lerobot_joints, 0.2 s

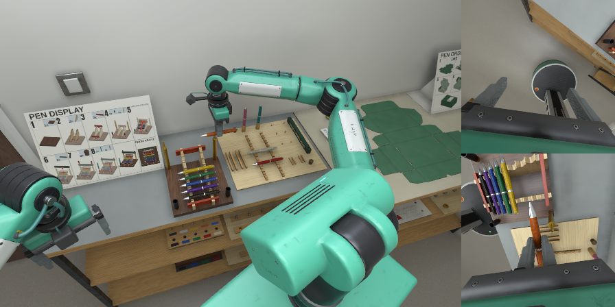R joints 103 43 -97 89 105 -94 -22, 627 -246 201, -9 4 -100, 92 -37 -10, 13. L joints 122 62 -91 122 -63 105 -116, 426 282 330, 0 0 -100, 0 -100 0, 110. Torso joints 589. Camera 45 200 915, 50 -44 -75, -63 -78 4
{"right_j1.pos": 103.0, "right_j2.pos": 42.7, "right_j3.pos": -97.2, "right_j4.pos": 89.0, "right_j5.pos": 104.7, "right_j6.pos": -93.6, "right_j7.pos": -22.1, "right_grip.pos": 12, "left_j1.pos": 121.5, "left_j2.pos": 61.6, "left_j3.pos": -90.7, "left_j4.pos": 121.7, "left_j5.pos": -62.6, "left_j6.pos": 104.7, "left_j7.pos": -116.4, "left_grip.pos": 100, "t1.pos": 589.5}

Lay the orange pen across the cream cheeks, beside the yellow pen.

{"right_j1.pos": 102.0, "right_j2.pos": 37.0, "right_j3.pos": -98.0, "right_j4.pos": 87.6, "right_j5.pos": 106.5, "right_j6.pos": -91.7, "right_j7.pos": -17.9, "right_grip.pos": 8, "left_j1.pos": 121.6, "left_j2.pos": 61.6, "left_j3.pos": -90.6, "left_j4.pos": 121.5, "left_j5.pos": -62.4, "left_j6.pos": 104.8, "left_j7.pos": -116.5, "left_grip.pos": 100, "t1.pos": 587.9}
